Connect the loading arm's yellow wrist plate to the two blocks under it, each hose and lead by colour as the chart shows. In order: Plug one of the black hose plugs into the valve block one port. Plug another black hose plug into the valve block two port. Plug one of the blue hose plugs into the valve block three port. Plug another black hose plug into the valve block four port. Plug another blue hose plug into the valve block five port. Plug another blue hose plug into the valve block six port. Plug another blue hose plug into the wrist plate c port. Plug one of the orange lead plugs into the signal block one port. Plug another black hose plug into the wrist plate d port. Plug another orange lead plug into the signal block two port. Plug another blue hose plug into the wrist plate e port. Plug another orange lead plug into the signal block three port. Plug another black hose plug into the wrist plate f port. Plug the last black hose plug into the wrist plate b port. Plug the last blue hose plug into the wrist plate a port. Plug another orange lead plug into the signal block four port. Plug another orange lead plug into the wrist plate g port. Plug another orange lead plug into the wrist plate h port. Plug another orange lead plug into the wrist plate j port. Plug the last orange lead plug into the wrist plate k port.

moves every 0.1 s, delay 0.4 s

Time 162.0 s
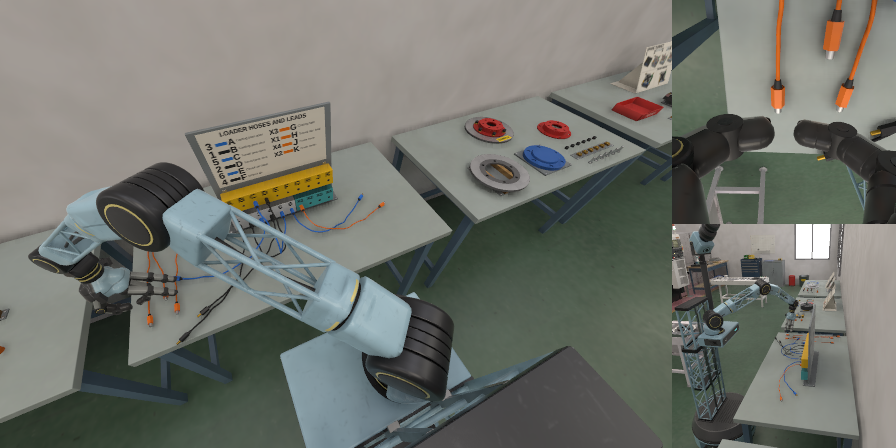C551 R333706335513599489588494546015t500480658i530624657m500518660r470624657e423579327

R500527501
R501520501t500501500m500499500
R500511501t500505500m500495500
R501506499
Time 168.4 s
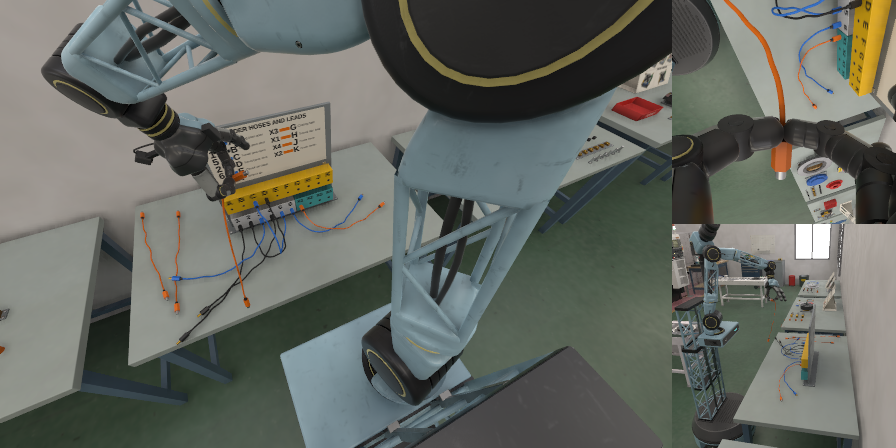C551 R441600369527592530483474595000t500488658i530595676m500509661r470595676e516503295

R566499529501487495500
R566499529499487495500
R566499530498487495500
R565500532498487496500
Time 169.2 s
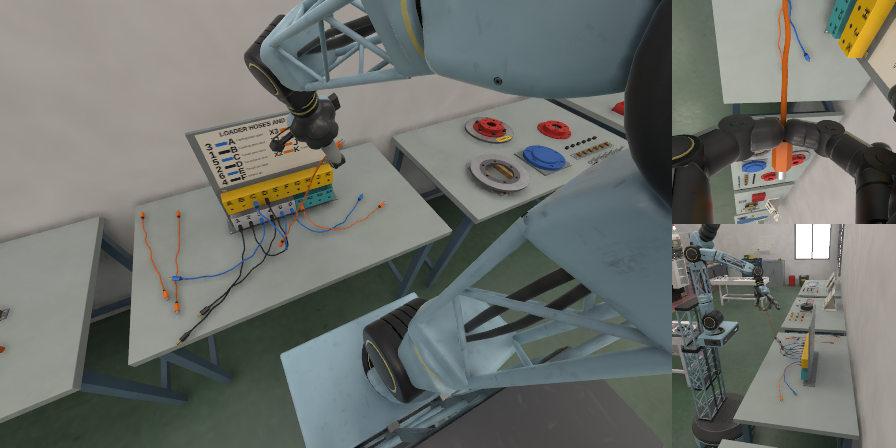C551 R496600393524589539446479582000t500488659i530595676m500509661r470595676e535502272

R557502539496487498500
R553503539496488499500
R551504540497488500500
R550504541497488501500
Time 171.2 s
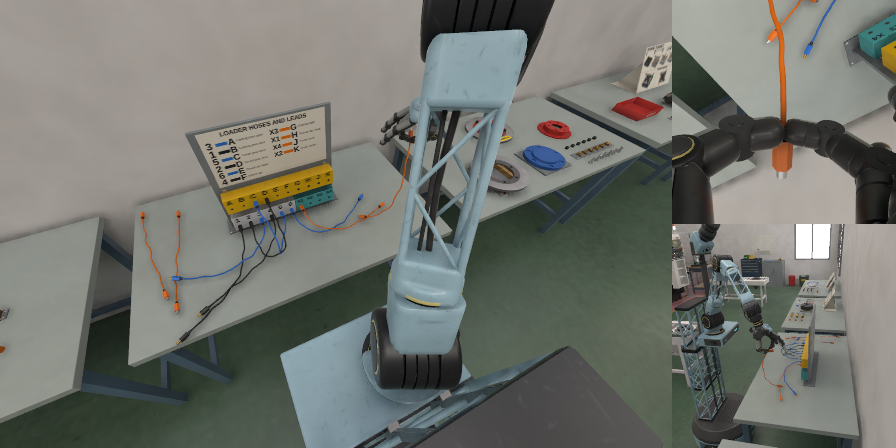C551 R560635453481596521403479508000t500488658i530595676m500509661r470595676e534516342

R450550486499489506500e496514523
R450550486498490505500e496517526
R449550487498490505500e497519528
R451550487498490505500e498522531
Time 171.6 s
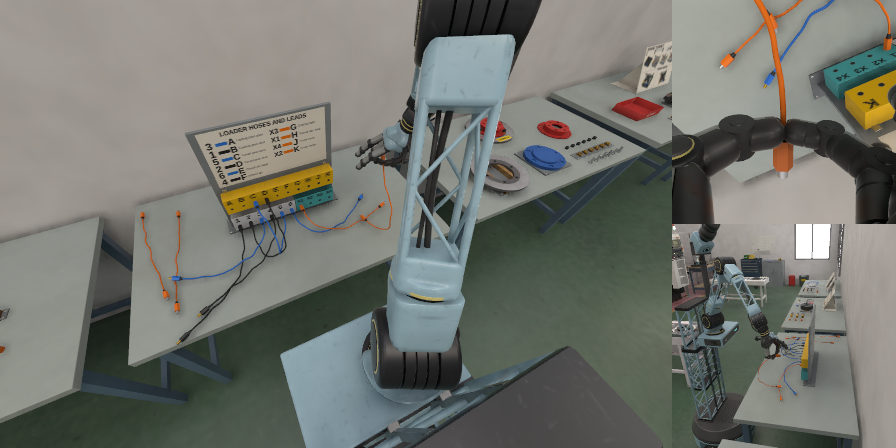C551 R538656447471594516404471492000t500488658i530595676m500509661r470595676e534519348

R451550487497490505500e496526533
R450550488497490504500e493529534
R449550489496490503500
R449549490496490503500
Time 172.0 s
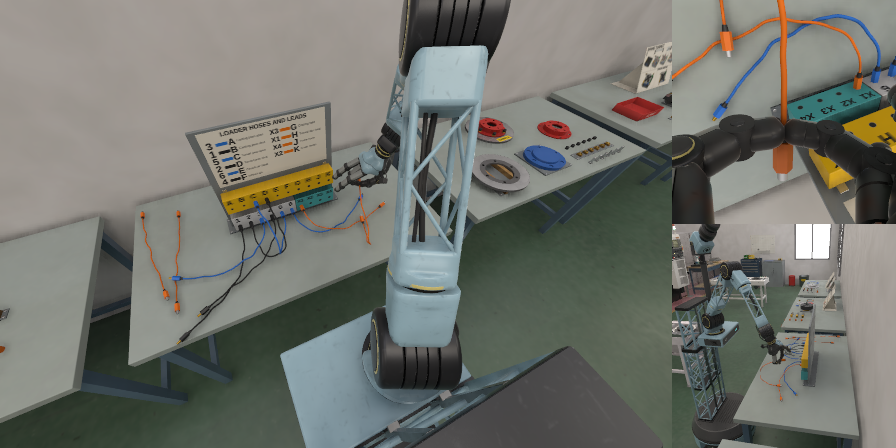C551 R517677442462592508409464479000t500488658i530595676m500509661r470595676e532526358

R448547495496491502500
R449543502496492502500
R455535510496494501500e471538526
R468525518497497500500
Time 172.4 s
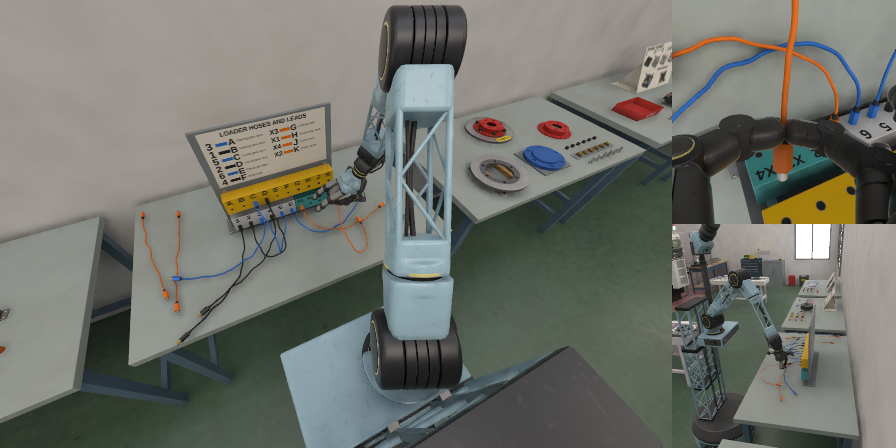C551 R493701436456590496416457467000t500488658i530595676m500509661r470595676e527542377

R482514517498499499500
R494505509t500519487i500499500m500470477r500499500
Rt500516489i500497501m500474481r500497501
R501499500t500513492i500494502m500479486r500494502
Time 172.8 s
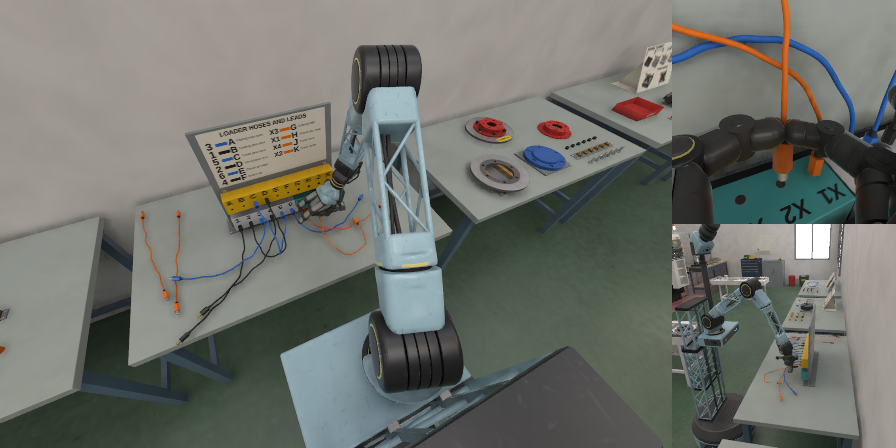C551 R476715438456589486420454462000t500488658i530595676m500509661r470595676e519554386

Rt500510493i500496502m500483489r500497501
Ri500499500r500499500
Ri500503499r500503499
R501499500
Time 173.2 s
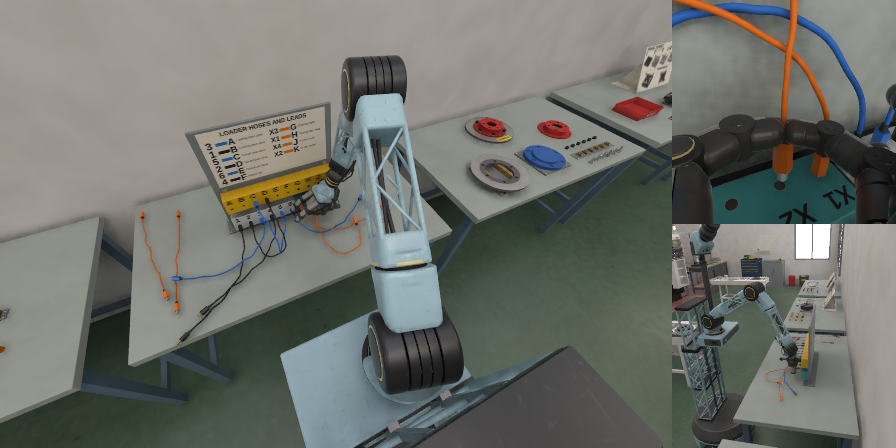C551 R473718442457589485419454462000t500488658i530593677m500509661r470593677e514560389

R501500501
R502500501
hold
hold
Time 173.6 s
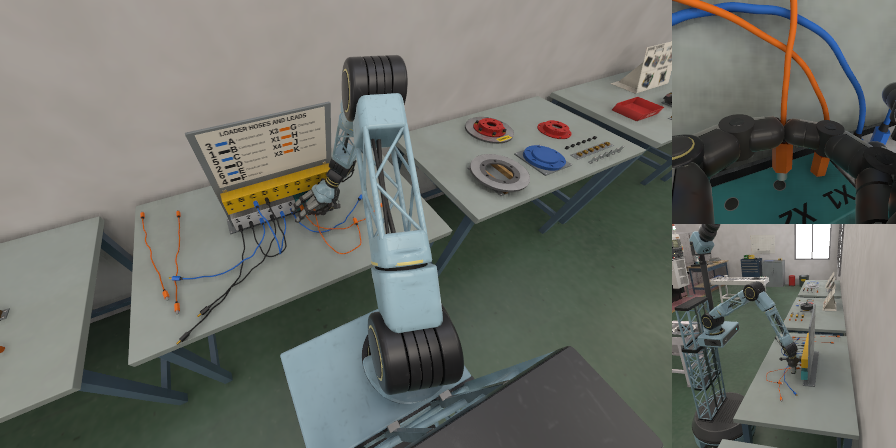C551 R473718442457589485419454463000t500488659i530592677m500509661r470592677e515560389

R499501501499499504500
R498502502497498508500i500501499r500501499
R498502503497499507500t500512493m500481488
R497501503498499505500t500514491m500478485
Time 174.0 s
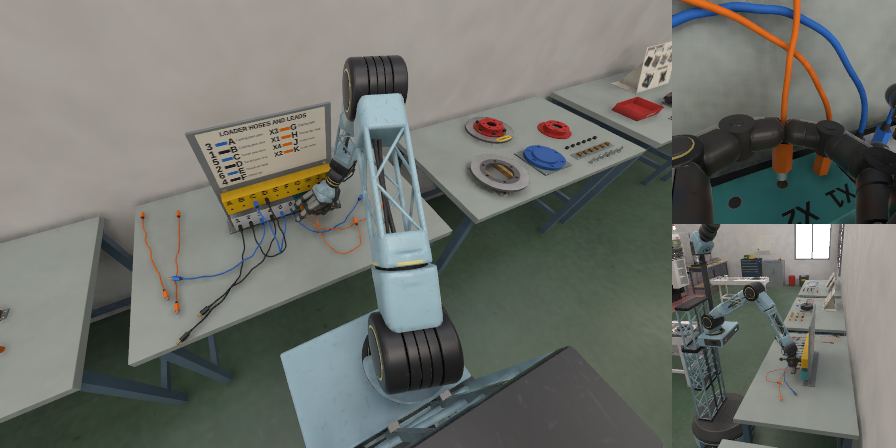C551 R474718442457589485419454463000t500488659i530593677m500509661r470593677e515560389

R496500503t500513491
R498500505t500511493i500499501m500483489r500499501
R498500506i500500501r500500501
R498499506
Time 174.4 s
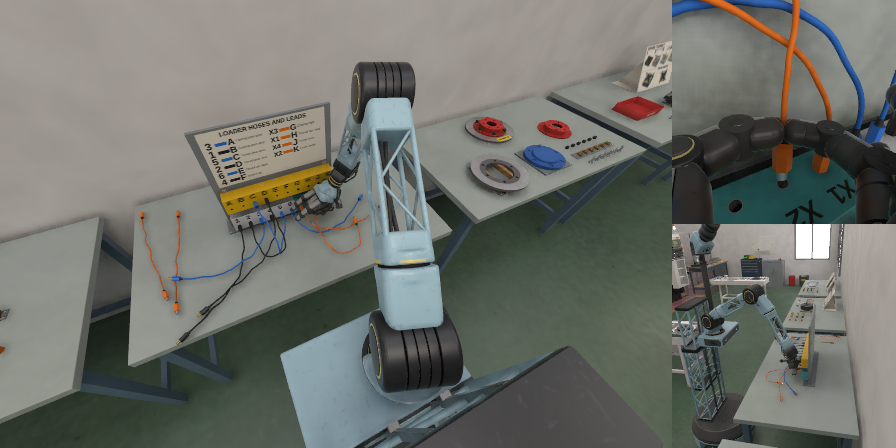C551 R472718443449584482424446463000t500488659i530594676m500509661r470594676e520564392

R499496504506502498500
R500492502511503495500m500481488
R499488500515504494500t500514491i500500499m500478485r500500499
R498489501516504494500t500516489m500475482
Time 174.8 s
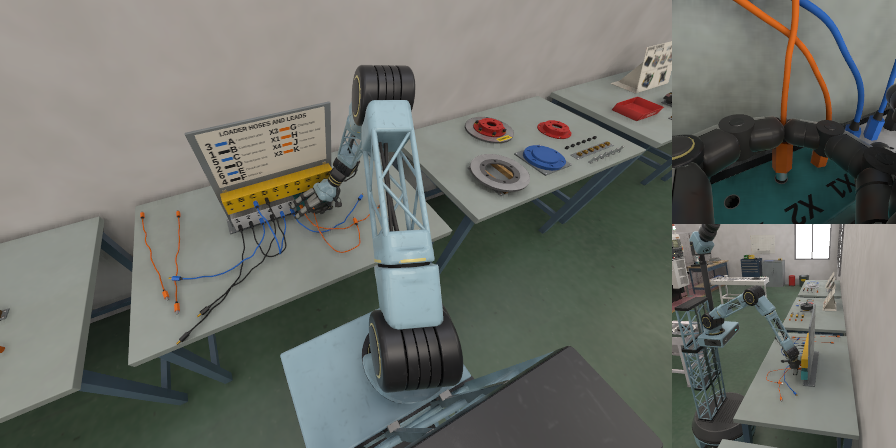C551 R472718445449584481425446463000t500488659i530594677m500509661r470594677e520565393

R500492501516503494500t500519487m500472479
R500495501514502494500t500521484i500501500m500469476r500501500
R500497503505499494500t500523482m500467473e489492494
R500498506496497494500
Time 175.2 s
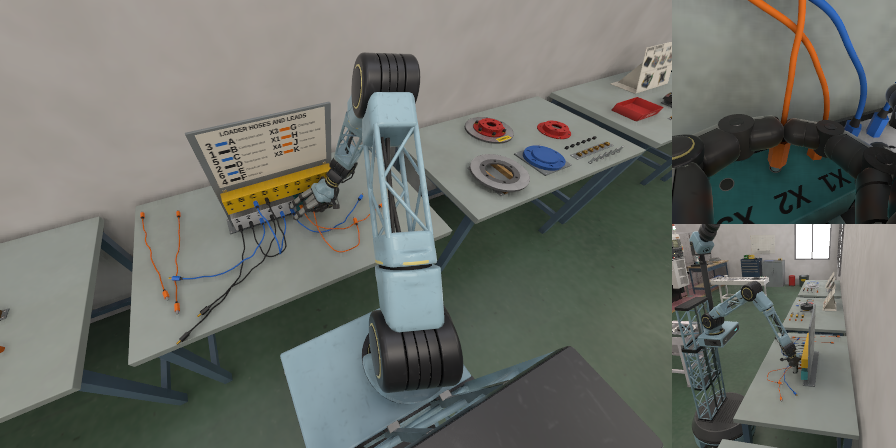C551 R472716445454589496420456458000t500487660i530593677m500509662r470593677e520558389

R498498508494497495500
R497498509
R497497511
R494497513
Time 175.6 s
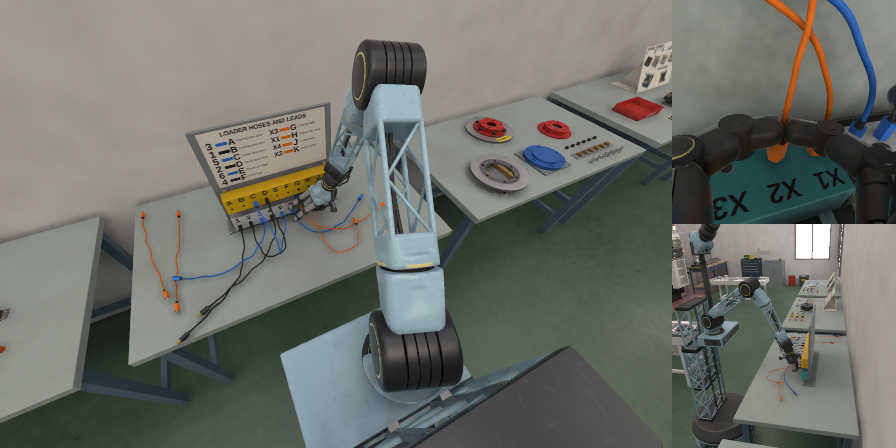C551 R471715446461592507417468454000t500487660i530595676m500509661r470595676e520553385

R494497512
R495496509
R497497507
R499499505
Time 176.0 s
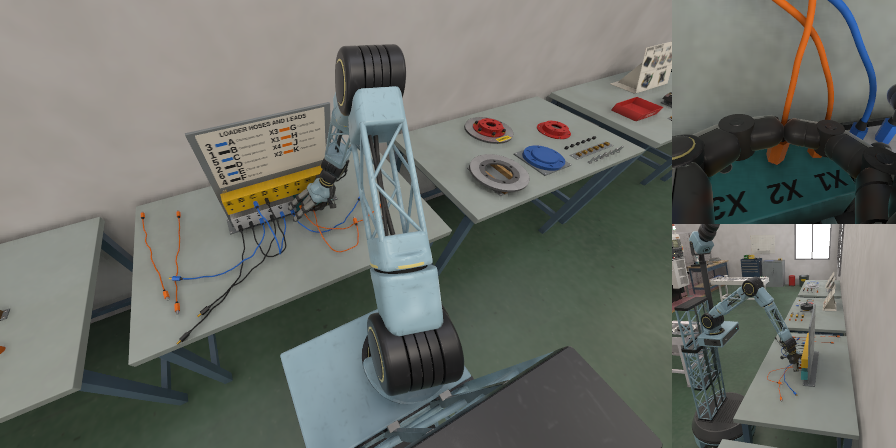C551 R471715447464593502417469454000t500488660i530595676m500509661r470595676e511554385

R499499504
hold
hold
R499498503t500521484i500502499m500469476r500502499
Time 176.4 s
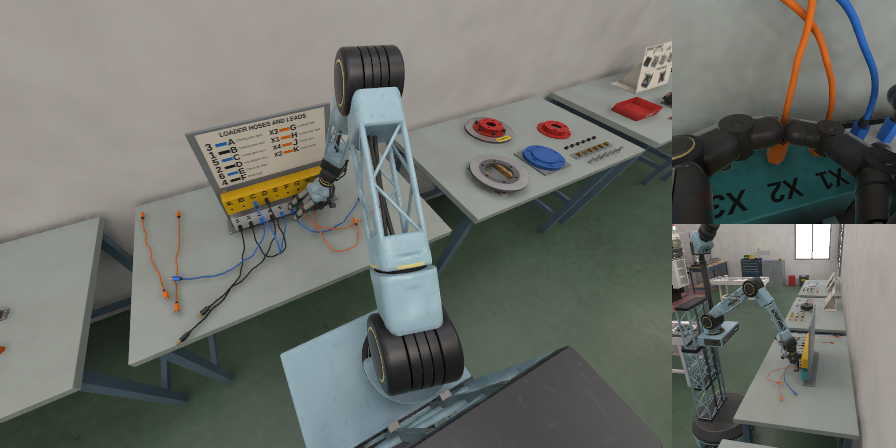C551 R471716447464593502417469454000t500488660i530595676m500509661r470595676e511554385

R500498503t500511490i500513493m500482486r500513493
R501498502t500498496i500521487m500500496r500524485
Rt500493498i500526483m500508499r500522486
R500498501t500492499m500510499r500516489
R501496498t500493499i500511491m500509500r500509493
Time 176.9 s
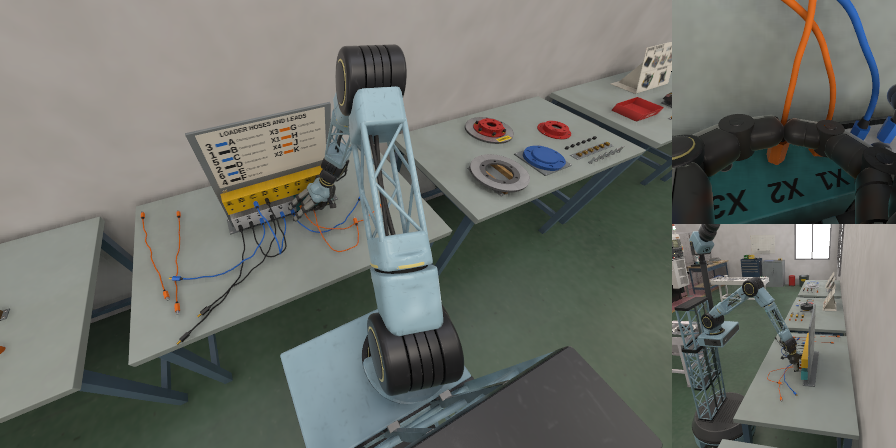C551 R471716447464593502417469454000t500487660i530598675m500509661r470598675e512554385

R504489494t500497500m500504501r500506495
R508478491500501500500i500502498m500500501
R516465484500506499500t500501500
R524457477500512498500m500499500
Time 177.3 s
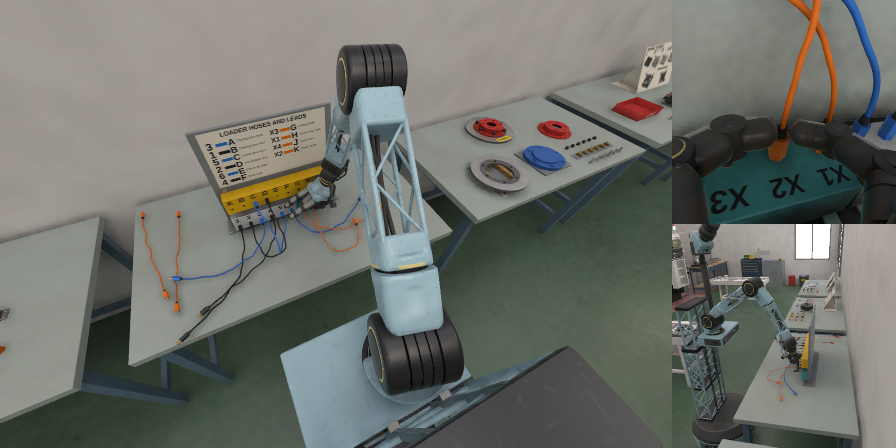C551 R471715447464593502417469454014t500480658i530623659m500518659r470621660e512553384

R529453474501517497500e499453453
R533454476501520496500e494456449
R542462484500524494500e493464454
R554471493499527494500e492475465
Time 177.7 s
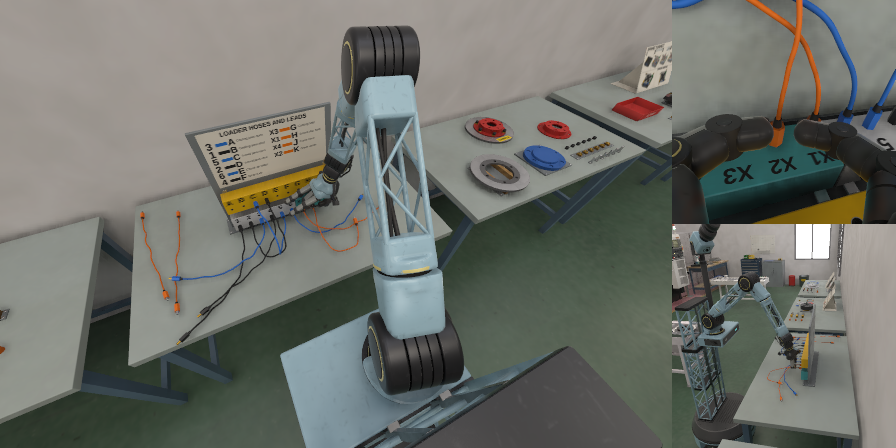C551 R476704442465594505414470459015t500479658i530625656m500518660r470624657e514546378

R562487506498529494500
R563501516498530493500
R561512525497530493500
R559516530497530493500
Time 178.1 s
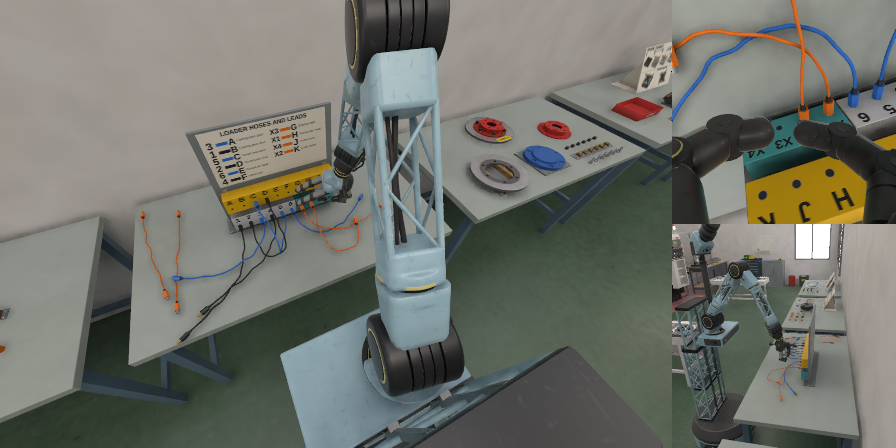C551 R496686434476595517403477493015t500480658i530625656m500518660r470624657e514525356

R551522538497528494500e480533535
R538527546497526495500e488539541
R518532552497522495500e492544543
R497533553498518496500e491545540
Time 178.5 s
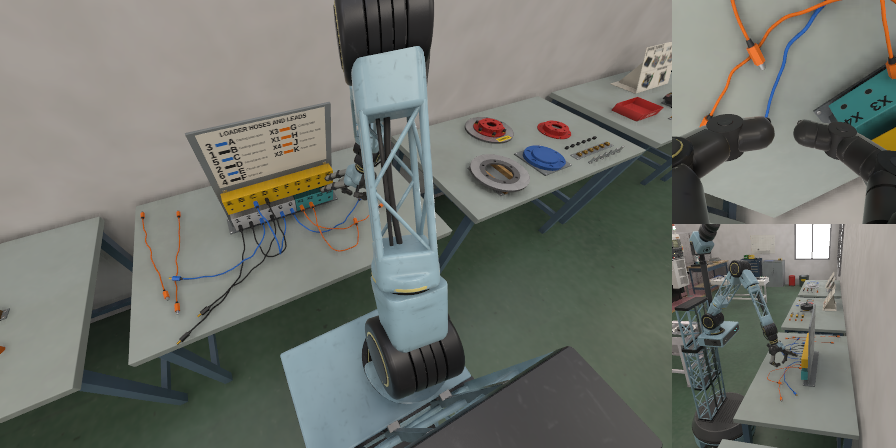C551 R521688443492598520408485536015t500480658i530625656m500518660r470624657e509529360

R483528546499511497500e488540532
R480522536500505499500e487532523
R487513521e491520512
R494506508e497508504
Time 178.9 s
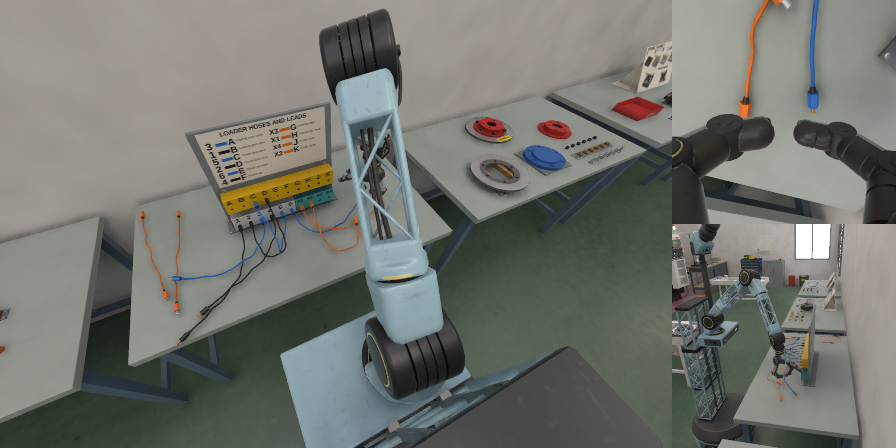C551 R531699460503599516422492562015t500480658i530625657m500518660r470624657e506542373

hold
R499500500
hold
hold
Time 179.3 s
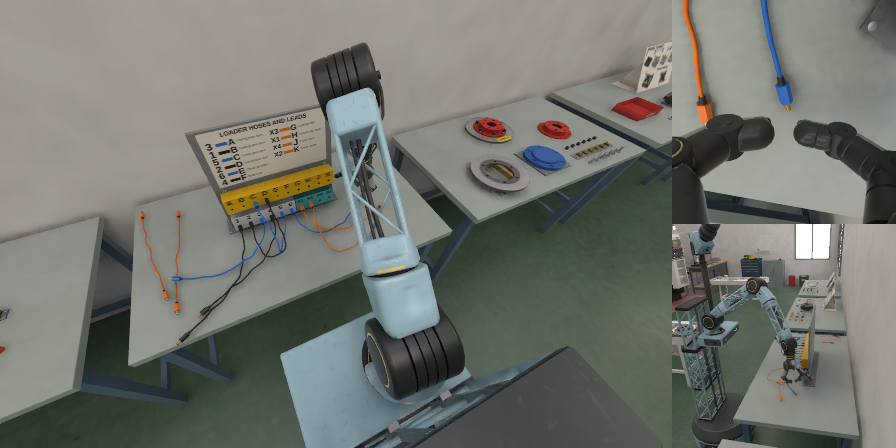C551 R525706472506599515427494568015t500480658i530625657m500518660r470624657e501555383

R500520499500498500500t500498500m500501500
R500540497500496500500
R500548498
R500538500
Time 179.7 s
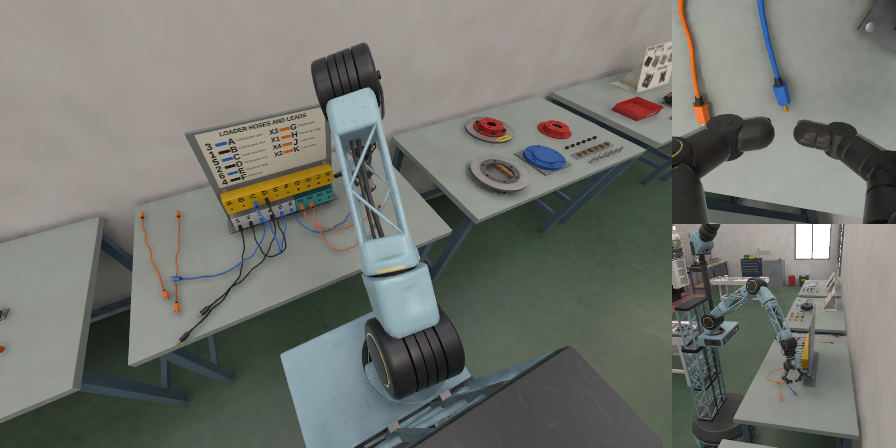C551 R525706473506599515426494568015t500480658i530625657m500518660r470624657e501555383

R499526499501500500500
R500519499t500502500m500498500
R501511499t500506500m500495500
R501506499m500495500
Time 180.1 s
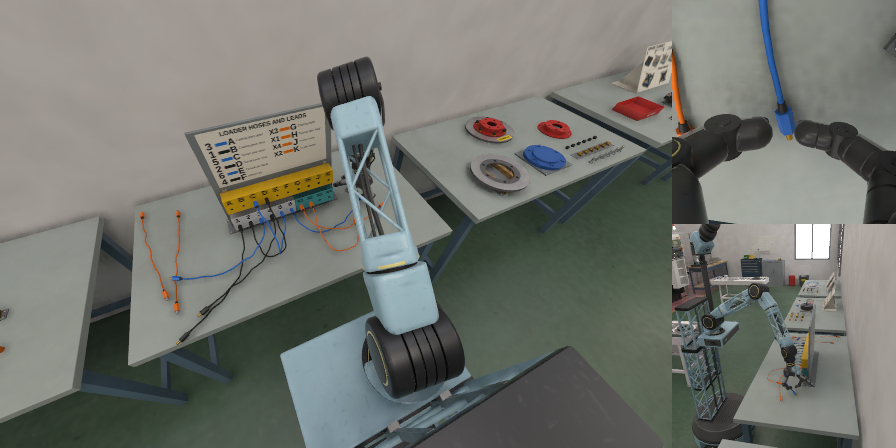C551 R525723472505599515424494565017t500478658i530625657m500519660r470624657e504565390

Rm500495500
Rt500503500m500494499
R499500500t500498500m500499499
Rt500501499i500498502m500496497r500498502
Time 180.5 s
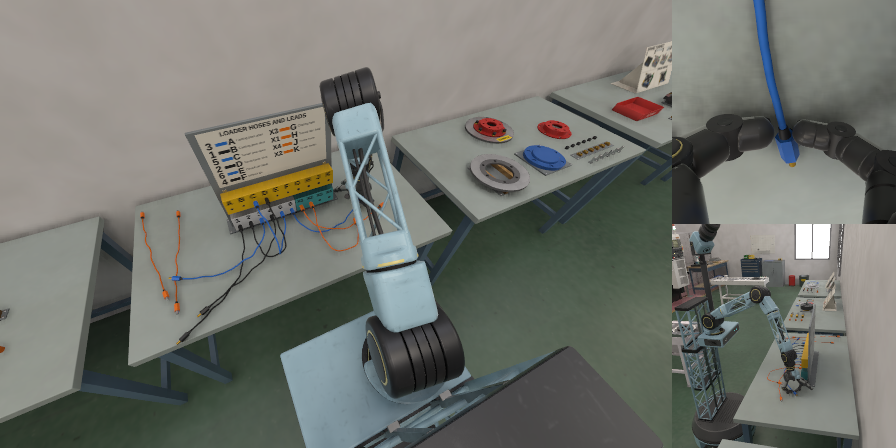C551 R525728472505599516424494565012t500481658i530625657m500516660r470624657e504568392

Rt500503498i500496503m500494497r500496504
R500499500i500495504r500494505
R501495499t500502499i500495504m500496499
R503487492t500503499r500498501
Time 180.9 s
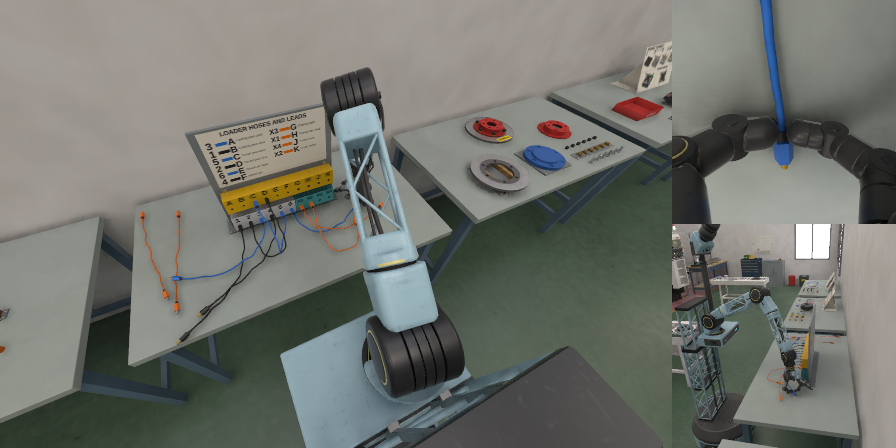C551 R525728472505599516424494565006t500483657i530624657m500512659r470624657e504568392

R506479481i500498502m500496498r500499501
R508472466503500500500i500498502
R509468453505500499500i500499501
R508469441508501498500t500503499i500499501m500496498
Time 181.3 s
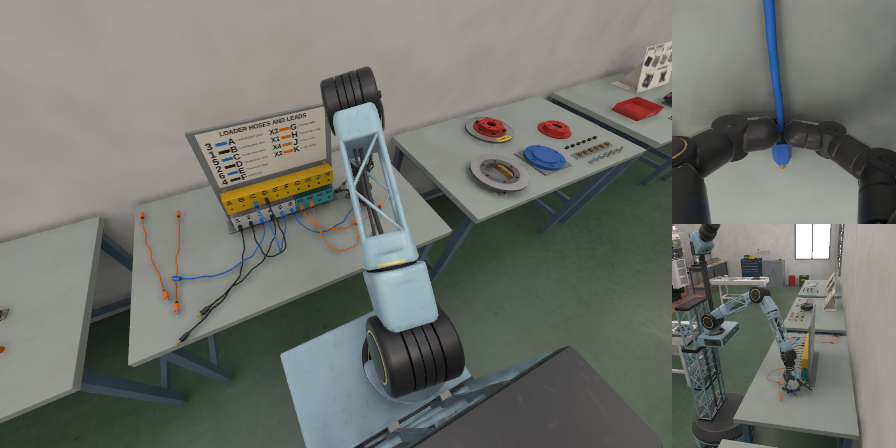C551 R525727471505599516424494565003t500484657i530619661m500510659r470618662e504568392

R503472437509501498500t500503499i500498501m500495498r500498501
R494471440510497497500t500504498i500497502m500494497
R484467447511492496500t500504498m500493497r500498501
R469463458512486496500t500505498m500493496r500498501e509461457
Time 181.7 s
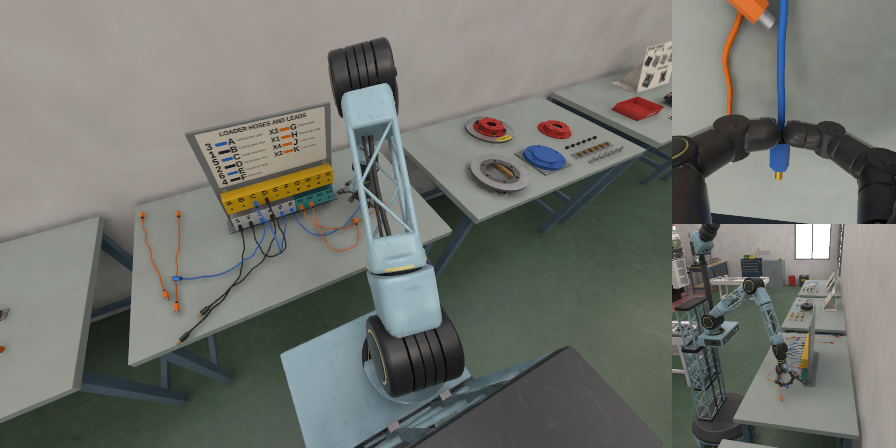C551 R528715456506597521424490564001t500485657i530618663m500509659r470618663e508553383

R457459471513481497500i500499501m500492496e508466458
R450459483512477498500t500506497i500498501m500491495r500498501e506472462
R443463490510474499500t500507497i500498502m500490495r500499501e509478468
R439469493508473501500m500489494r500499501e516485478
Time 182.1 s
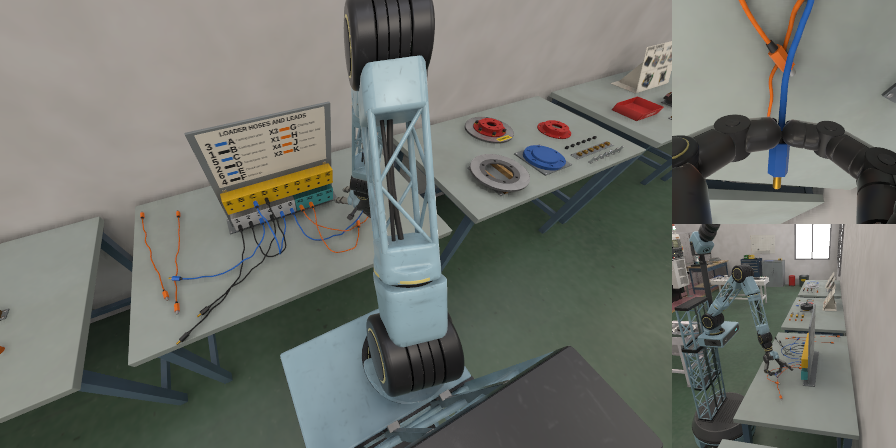C551 R522700431507591541417483553000t500485657i530615664m500509659r470615664e516529361

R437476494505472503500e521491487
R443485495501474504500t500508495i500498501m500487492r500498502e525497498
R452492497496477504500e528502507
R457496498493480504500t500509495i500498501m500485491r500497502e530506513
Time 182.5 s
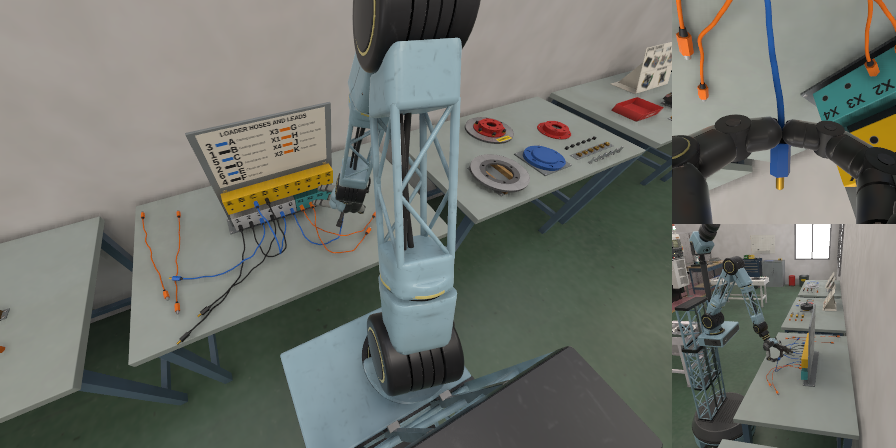C551 R502686426494584553405479523000t500486658i530614666m500509660r470613665e518520350

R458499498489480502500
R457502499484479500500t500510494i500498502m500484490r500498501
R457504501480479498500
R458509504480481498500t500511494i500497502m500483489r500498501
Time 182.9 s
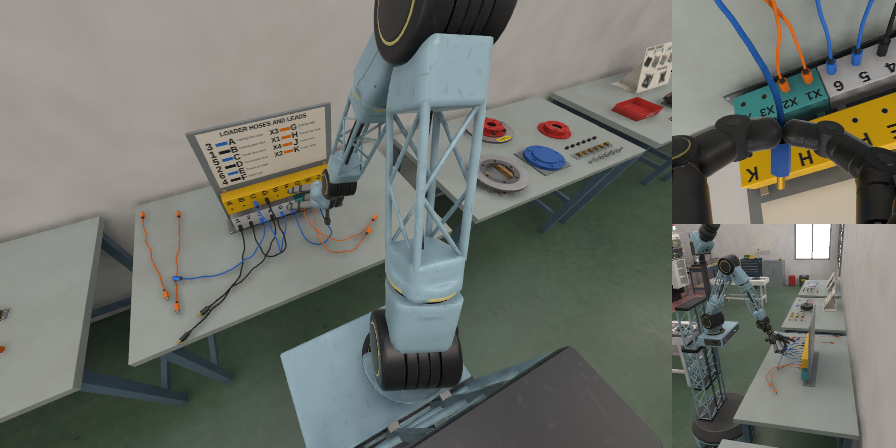C551 R477680423471584546404475486000t500486658i530611667m500509660r470612667e527519347

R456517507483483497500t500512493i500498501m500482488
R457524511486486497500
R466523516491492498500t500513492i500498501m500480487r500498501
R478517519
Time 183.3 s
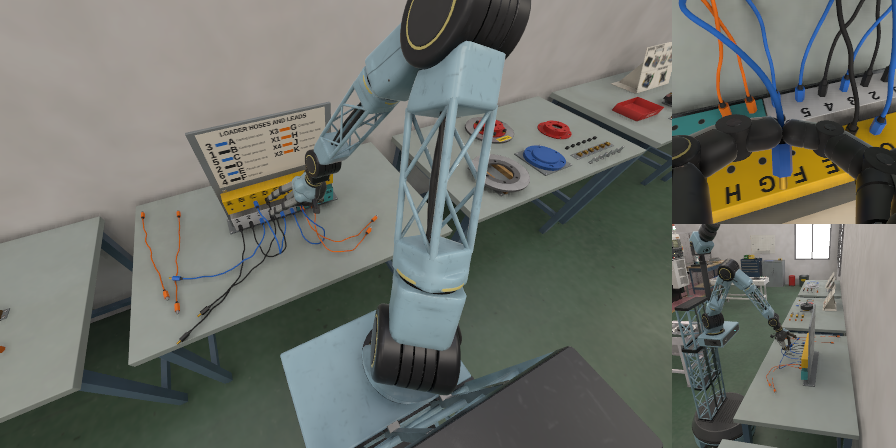C551 R461681421465592519410472468000t500486658i530610669m500509660r470610668e536525356

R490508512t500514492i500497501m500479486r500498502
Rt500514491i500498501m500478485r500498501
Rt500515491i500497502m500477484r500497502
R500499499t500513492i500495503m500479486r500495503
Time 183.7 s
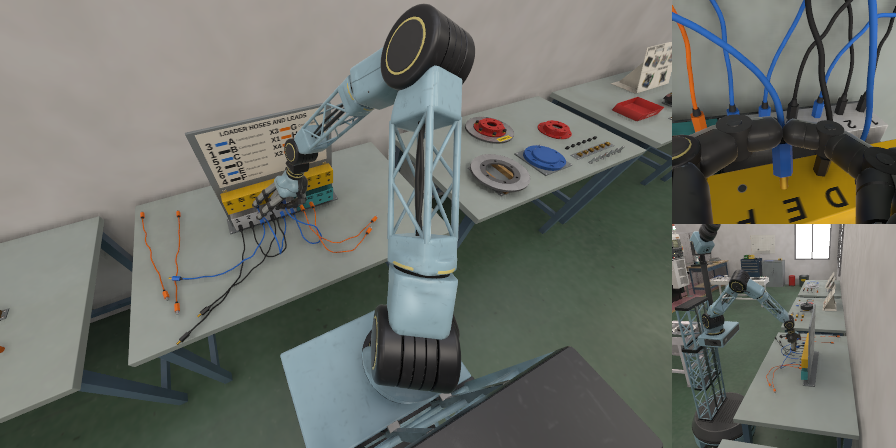C551 R446690426468595497414470458000t500486658i530607670m500509660r470607670e534541376

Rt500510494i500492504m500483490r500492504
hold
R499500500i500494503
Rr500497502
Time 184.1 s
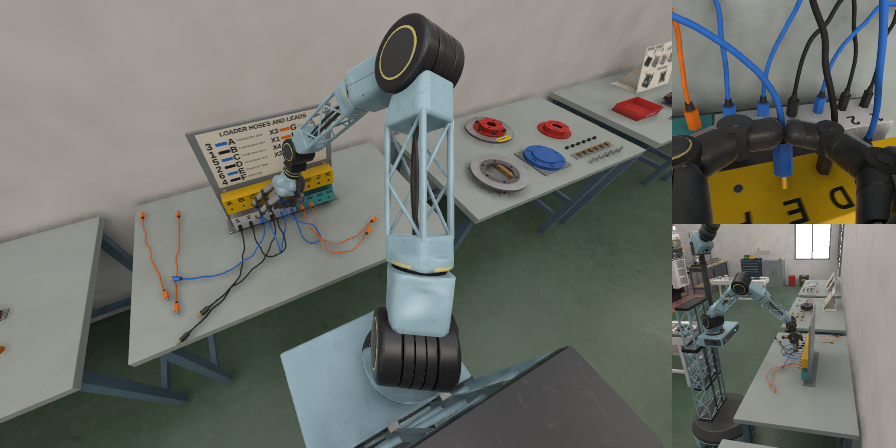C551 R444691428467594498414469458000t500487658i530603672m500509661r470604672e532545379

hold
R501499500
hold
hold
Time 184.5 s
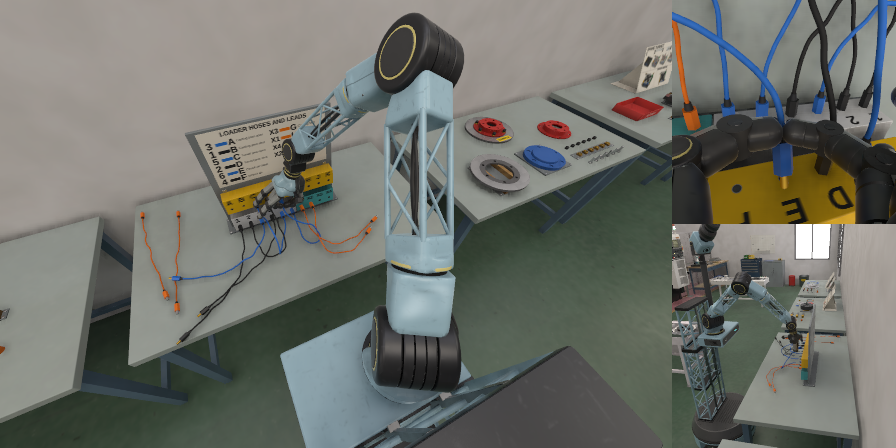C551 R444691428467594498414469458000t500487659i530596676m500509661r470597675e532545379

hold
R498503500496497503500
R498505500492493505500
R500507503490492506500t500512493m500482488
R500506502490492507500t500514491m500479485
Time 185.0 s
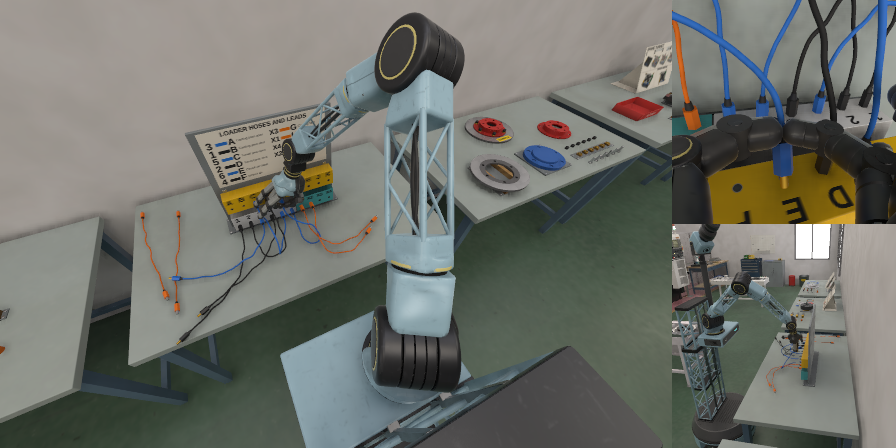C551 R444691428467594498414469458000t500487659i530595676m500509661r470595676e532545379

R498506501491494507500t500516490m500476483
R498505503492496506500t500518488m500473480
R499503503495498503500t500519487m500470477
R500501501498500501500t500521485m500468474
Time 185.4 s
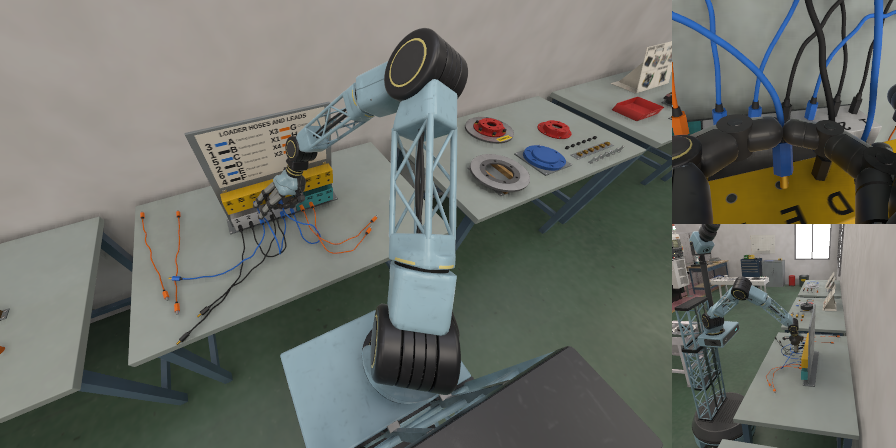C551 R443692428463592487420461455000t500487659i530595676m500509661r470595676e539553385

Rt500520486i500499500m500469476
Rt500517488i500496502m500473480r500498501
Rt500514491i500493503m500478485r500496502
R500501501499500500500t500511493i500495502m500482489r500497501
